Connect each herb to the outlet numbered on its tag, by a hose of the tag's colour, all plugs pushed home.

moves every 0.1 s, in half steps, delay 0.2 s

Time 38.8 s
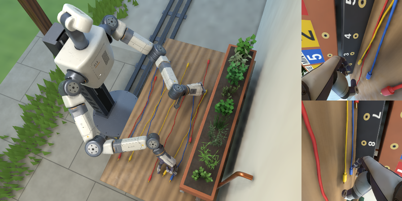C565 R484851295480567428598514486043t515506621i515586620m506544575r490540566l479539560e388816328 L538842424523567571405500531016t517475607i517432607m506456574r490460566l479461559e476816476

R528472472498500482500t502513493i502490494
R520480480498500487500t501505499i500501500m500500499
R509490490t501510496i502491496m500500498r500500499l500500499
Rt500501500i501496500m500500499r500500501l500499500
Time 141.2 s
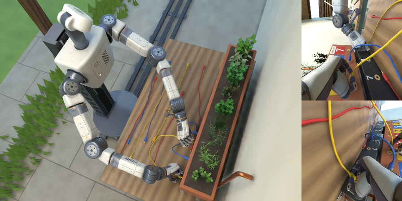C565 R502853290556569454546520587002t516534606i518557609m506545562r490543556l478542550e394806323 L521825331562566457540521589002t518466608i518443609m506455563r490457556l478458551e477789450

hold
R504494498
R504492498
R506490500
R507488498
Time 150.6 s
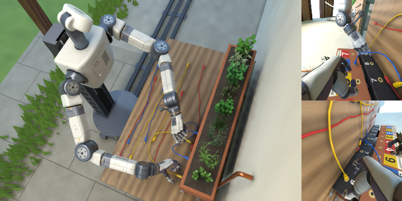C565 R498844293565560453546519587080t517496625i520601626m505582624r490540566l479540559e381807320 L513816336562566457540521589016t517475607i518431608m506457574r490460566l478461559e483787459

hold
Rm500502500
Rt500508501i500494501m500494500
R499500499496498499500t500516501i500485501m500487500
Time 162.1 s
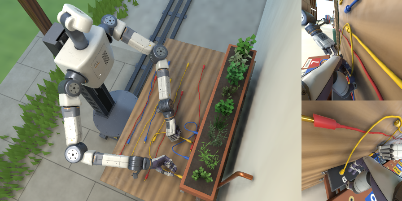C565 R494840295585514450530566569026t515526624i524567625m507568625r490540566l478539559e367807318 L505857348566567465547500588000t518464607i519447608m506457574r490460566l478461559e479804465

hold
Lt500498498i500503498
Lt500495497i500506496m500500498r500500499l500499499
Lt500492495i501509494m500500497r500500497l501500497
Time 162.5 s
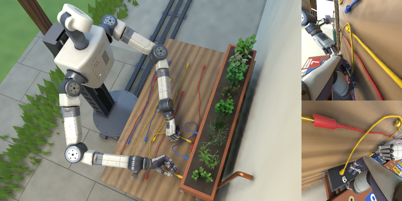C565 R494840295585514450530566569026t515526624i524567625m507568625r490540566l478539559e367807318 L505857348566567465547500588000t518464607i520447609m506457574r490460566l478461559e479804465

Lt501491496m500500497l501499497
Lm500500497r500500497
Lm500500497r500500497l501499498
L499502501m500500497l500500498
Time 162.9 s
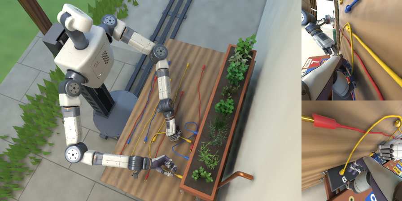C565 R494840295585514450530566569026t515526624i524567625m507568625r490540566l478539559e367807318 L506856348566567465547500588000t518463606i521448608m506457570r490459563l479460556e479804465

L497490503m500500497r500500497l500500498
L493476505m500500497l500500498
L482470511t500493497i499507496m500500497r500499497l500499498
L469476520t500495498i499505498m500500497l500499498
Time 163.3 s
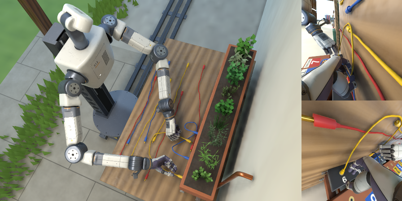C565 R494840295585515450530566569026t515526624i524567625m507568625r490540566l478539559e367807318 L505854349566567465547500588000t518463606i521448608m506456566r491460559l479460554e480803466

L461488529t499496498m500499498
L458496532t500496498m500499500r499499499
L465510527i500505497r499499500
L476520518i500504497l500500501
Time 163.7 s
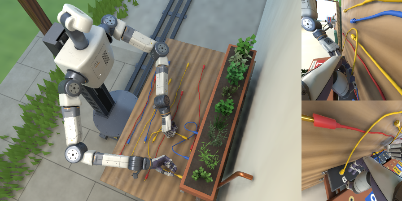C565 R494840295585514450530566569026t515526624i524567625m507568625r490540566l478539559e367807318 L499851353566567465547500588000t518464607i520448608m506456564r491459557l479459552e481805470

L488524508t499499499i499499499m500501503r500500502
L496524502t500506500i499490500m500500502r500503503l501502503
L500516500t499510500i498485499m500501507r500500505l500501504
Lt499510501i498486499m500500505r500501504
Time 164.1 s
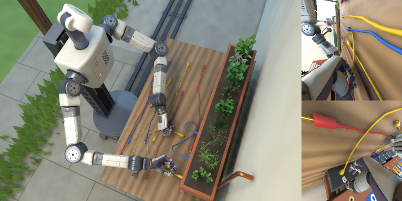C565 R494840295585514450530566569026t515526624i524567625m507568625r490540566l478539559e367807318 L494856356566567465547500588000t518465606i519445608m506456566r490459559l478460553e480810475

Li499492500m500500506l500500502
Lt500502500m500500504r500500502l500500502
Lr500500502
L500498500r500500502l501500502
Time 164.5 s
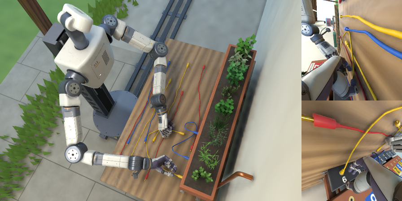C565 R494840295585514450530566569026t515526624i524567625m507568625r490540566l478539559e367807318 L494856357566567465547500588016t517474607i517431608m506456573r490460563l478460557e479810475

L500490500r500500502
L501480499
L511464494l500500501
L522454487500502500500
L540452477
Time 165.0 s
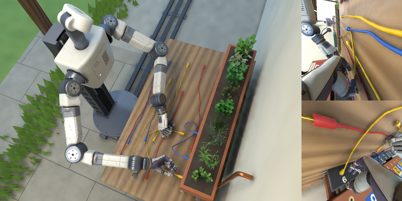C565 R494840295585514450530566569026t515526624i524567625m507568625r490540566l478539559e367807318 L495854356566567465547500588016t517475607i517431608m506457574r490460566l479460559e481808475

L553462467500502500500
L555470466
L545476473500502500500
L527484484
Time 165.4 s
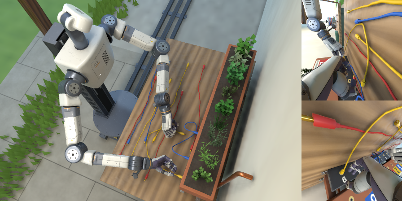C565 R494840295585514450530566569026t515526624i524567625m507568625r490540566l478539559e367807318 L502845352565567465548500588016t517475607i517431608m506457574r490459566l478461560e483801471

hold
hold
hold
L502510507500496500500
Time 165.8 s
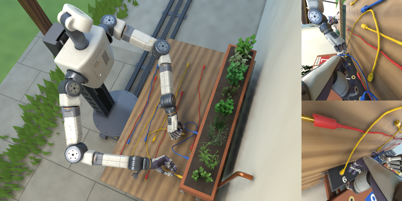C565 R494840295585514450530566569026t515526624i524567625m507568625r490540566l478539559e367807318 L508842348565567464549500587016t517475607i517431608m506457574r490459566l478461560e484795466

L503520511500492500500
L505530518500486500500
L507534519500482500500
L505534518500482500500
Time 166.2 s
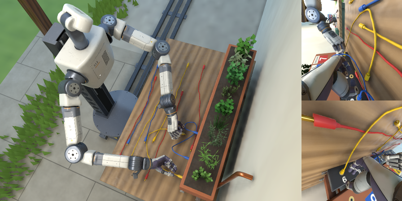C565 R494840295585514450530566569026t515526624i524567625m507568625r490540566l478539559e367807318 L509846351567567468544500590016t517475607i517431608m506457574r490459566l478461560e483799468

L505526512500486500500
L502514507
hold
hold
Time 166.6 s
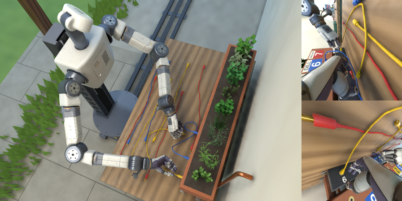C565 R494840295585514450530566569026t515526624i524567625m507568625r490540566l478539559e367807318 L510851354569567474535500594016t517475607i517431608m506457574r490459566l478461560e480805469

hold
L500510500
L500520500t500495500i500505500
L500526500
L500526500i501505500
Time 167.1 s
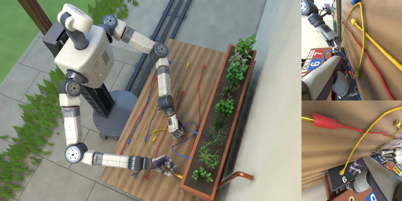C565 R494840295585514450530566569026t515526624i524567625m507568625r490540566l478539559e367807318 L510853354570567474535500594014t517474607i517432608m506457574r490459566l478461560e480807469

L499518499i501505500
L500510500t500499500i500505500
Lt500498500i500505500
Lt500497500i500505500
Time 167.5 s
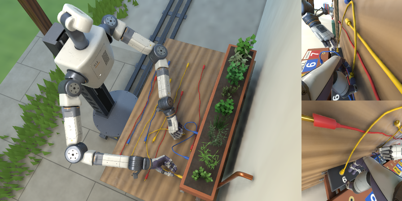C565 R494840295585514450530566569026t515526624i524567625m507568625r490540566l478539559e367807318 L510857354570567474535500594007t517469607i518439608m506457574r490459566l478461560e478808468

Lt501497500i501505500
Lt500500499i500501499
Lt501497497i501504497m500500499r500500499l501500499
Lt501492495i502508494m500500497r500500497l501500497
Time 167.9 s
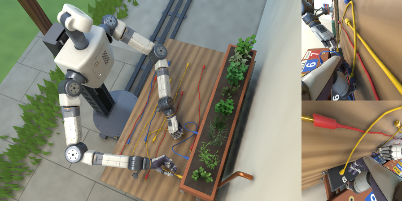C565 R494840295585514450530566569026t515526624i524567625m507568625r490540566l478539559e367807318 L510857354570567474535500594004t517468607i518442609m506457574r490459566l478461560e478808468

Li502507496
Lt500497499i501505498m500500497r500500497l501500497
Lm500500497r500500497l500500498
Lm500500497l500500498
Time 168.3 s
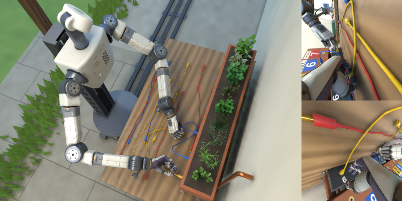C565 R494840295585514450530566569026t515526624i524567625m507568625r490540566l478539559e367807318 L510857354570567474535500594002t518467606i519442608m506457572r490460563l479460557e479808468

Lt500497498m500500497r500500497l500500498
Lm500500497l500499498
Lm500500497r500499497l500499498
hold
L500500500m500500497r500499498l500499498e503494500
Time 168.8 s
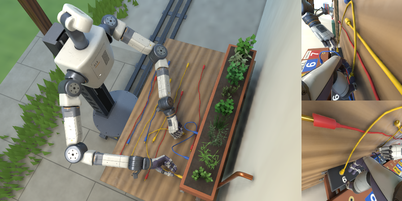C565 R494840295585514450530566569026t515526624i524567625m507568625r490540566l478539559e367807318 L510857354570567474535500594002t518467606i519442608m506457567r490460560l479460554e479808469

L500488497e506488500
L498472496e510482498
L498448493505500497500m500499499r499499499
L498426490511502497500
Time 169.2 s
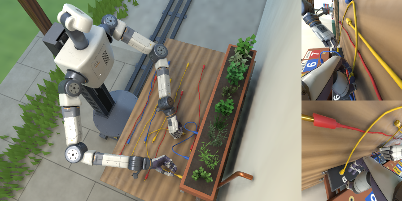C565 R494840295585514450530566569026t515526624i524567625m507568625r490540566l478539559e367807318 L510855354570567474535500594002t518467606i519442608m506456564r490459557l478459551e479807468

L496410483510504498500i500506497m500499499r500499499
L496404480504504498500i500505497r500499499
L496402480493504502500i501505497
L496408478482504508500
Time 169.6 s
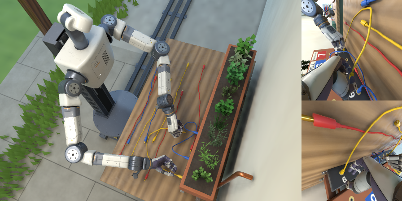C565 R494840295585514450530566569026t515526624i524567625m507568625r490540566l478539559e367807318 L509837351571567477537494593003t518467606i518442608m506455563r490458556l478459551e483795465

L494432462475502510500
L494458446475502510500
L508488440478502510500i501506497
L525508445479502508500i501505497
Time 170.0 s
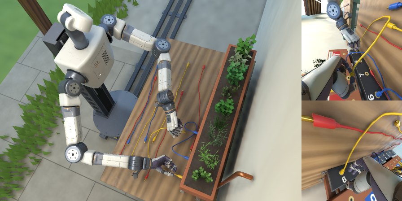C565 R494840295585514450530566569026t515526624i524567625m507568625r490540566l478539559e367807318 L508823344567567467538508592003t518467606i519442608m506455562r490457556l478459551e484792465

L531518463488500505500i501506497e486494468
L527514482493500502500t500496497i501507496e495484482
L517504493t500494497i501508496e500486494
L506502500t500497498i501505497
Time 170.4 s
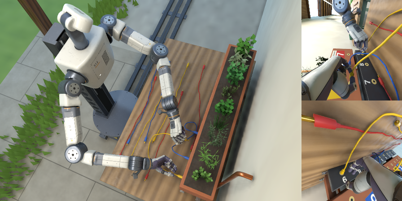C565 R494840295585515450530566569026t515526624i524567625m507568625r490540566l478539559e367807318 L513824334563566459538520590003t518467606i519442608m506455562r490457556l478459551e481792457

hold
hold
hold
hold
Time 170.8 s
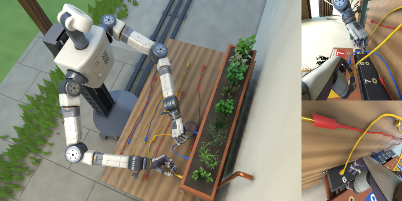C565 R494840295585514450530566569026t515526624i524567625m507568625r490540566l478539559e367807318 L514825334563565458539521590003t518467606i519442608m506455562r490457556l478459551e481790456

hold
L501500501
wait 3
L512502492501502501500
L523502486
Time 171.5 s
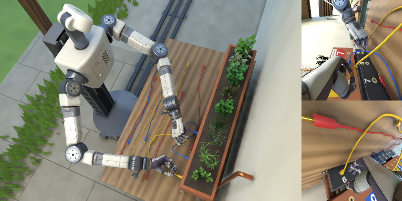C565 R494840295585514450530566569026t515526624i524567625m507568625r490540566l478539559e367807318 L514825334563565458538521590003t518466606i519442608m506455562r490457556l478459551e481790456

L527500484500502503500
L522500487
L517500493
L508498497
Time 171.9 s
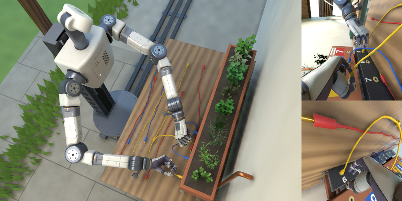C565 R494840295585514450530566569026t515526624i524567625m507568625r490540566l478539559e367807318 L519825331561567458539521590003t518466606i519442608m506455562r490457556l478459551e479786451

L506498500
L504500498
hold
hold
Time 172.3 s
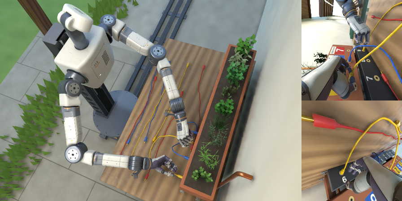C565 R494840295585514450530566569026t515526624i524567625m507568625r490540566l478539559e367807318 L520825331561567457539521589003t518467606i519442608m506455562r490457556l478459551e478786450

Li501507497
Lt500495498i501508496
Lt500493497i502509495
L504502501t500492496i502510494
L506502500t499493497i501509495
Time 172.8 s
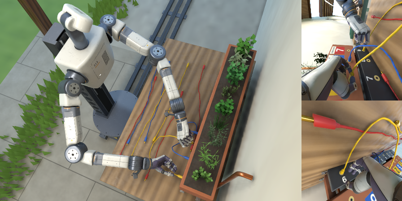C565 R494840295585514450530566569026t515526624i524567625m507568625r490540566l478539559e367807318 L520825331561567457539521589003t518467606i519442608m506455562r490457556l478459551e478786450

L506502500t500492496i500510494
Lt500491495i501511494
hold
hold
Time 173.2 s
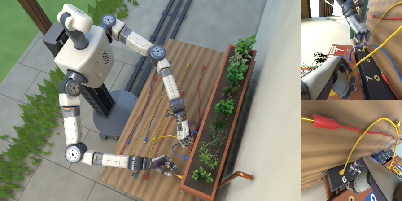C565 R493840295585514450530566569026t515526624i524567625m507568625r490540566l478539559e367807318 L520825331561567457540521589003t518467606i518442607m506455562r490457556l478459551e478786450

hold
hold
Lt500488494i501513492m500500501
Lt501479487i503521485r500500501
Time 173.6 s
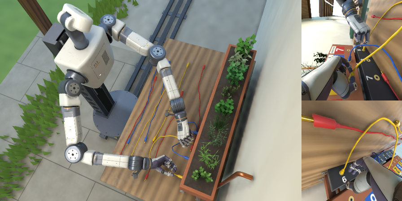C565 R494840295585514450530566569026t515526624i524567625m507568625r490540566l478539559e367807318 L521825331561567457539521589003t519466606i520442608m506455562r490457556l478459551e478786450

Lt502475483i504524480
Li505525480
L508502500t503473481i506526479r500499499
L511502499m500500499
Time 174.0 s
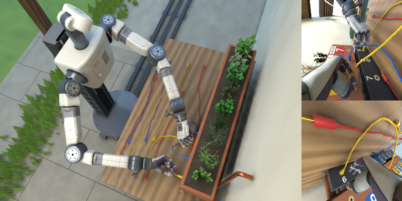C565 R493840295585514450530566569026t515526624i524567625m507568625r490540566l478539559e367807318 L521825331561567457540521589003t519466606i519442608m506455563r490457557l478459551e478786450

L513502498
L514502499
L516504501
hold
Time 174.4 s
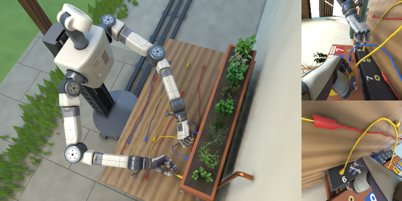C565 R493840295585514450530566569026t515526624i524567625m507568625r490540566l478539559e367807318 L521825330561567457540521589003t520466607i519442607m506455563r490457556l478459551e477787448

L510504504
hold
hold
L507502504
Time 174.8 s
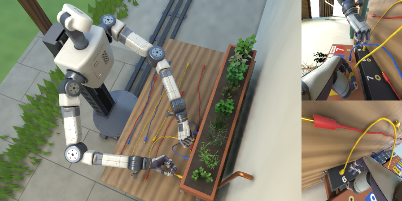C565 R493840295585514450530566569026t515526624i524567625m507568625r490540566l478539559e367807318 L521825330561566457540521589002t521466607i519442607m506455562r490457556l478459551e477787448

L504502501t500478486i505521486
L503502503t499492496i501508496
L501500501t500501500i500499500
Lt501503500i500497500
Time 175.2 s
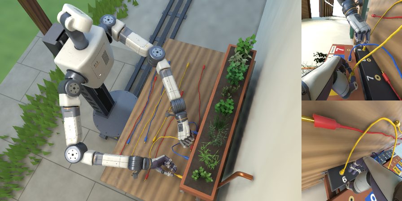C565 R494840295585514450530566569026t515526624i524567625m507568625r490540566l478539559e367807318 L521825330561566457540521589003t520466607i518442607m506455562r490457556l478459551e477786449

Lt501505500i500495500
Lt498510501i499489500m500501505r500502503l500501501
L496496502t497507501i499491500m500501506r500501503l501502505
L485482511t497503499i499495500m500499507r500502506l500501504
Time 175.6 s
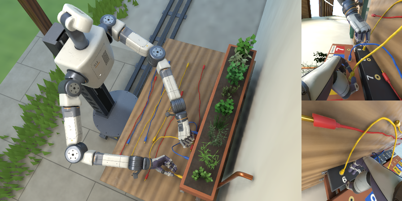C565 R494840295585514450530566569026t515526624i524567625m507568625r490540566l478539559e368807318 L522825330561567457539521590009t521470607i518438607m506455563r490457556l478459551e477786449

L471468520m500500506r500501503l500501503
L467464524t499499499m500500505l500500502
L470468521m500501504r500500502e523484534
L482478511l501500502
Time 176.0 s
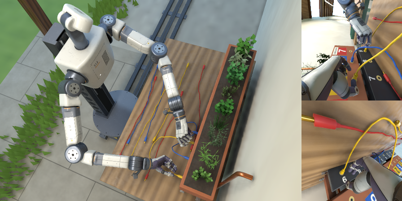C565 R494840295585514450530566569026t515526624i524567625m507568625r490540566l478539559e367807318 L517820334561566457539521589017t518475606i517431607m506456572r490459561l478461556e482784455

L492492503r500500502
Lr500500502l500500502
Lr500500502l500500502
hold
